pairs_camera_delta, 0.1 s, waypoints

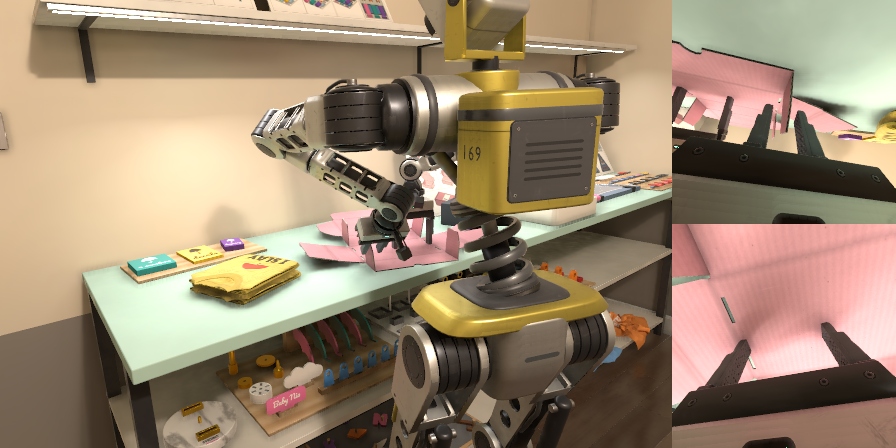R 215 51 1288, 4 97 25, -96 11 -27, 95. L 88 59 1112, -17 49 86, -96 10 -25, 30. Base. Camera 387, -4 -97 -24

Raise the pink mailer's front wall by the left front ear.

R: position x=+1 y=+12 z=+1 rotation rx=+0.0 ry=+0.1 rz=+0.3 | L: position x=+3 y=+11 z=-1 rotation rx=+7.2 ry=-0.7 rz=+1.5 | base forward=+0 left=+0 turn_left=+0.0
